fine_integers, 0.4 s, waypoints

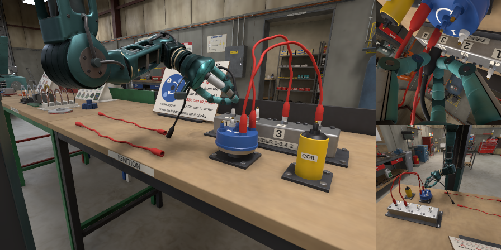R 446 20 166, 74 -30 -60, 33 94 -7, 7, tips 0 -24 151, 4 2 152, -6 3 153. Base. Camera 103 -427 234, 42 87 -25, 90 -43 0
44575,1950,16615,3315,22076,-2590,673,0,-2365,15079,407,235,15247,-576,332,15314,0,0,0

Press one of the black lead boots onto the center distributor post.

44957,845,15403,4305,22080,-2546,2386,0,-469,14280,-2292,-1365,12947,2323,-1367,12914,15,0,-2
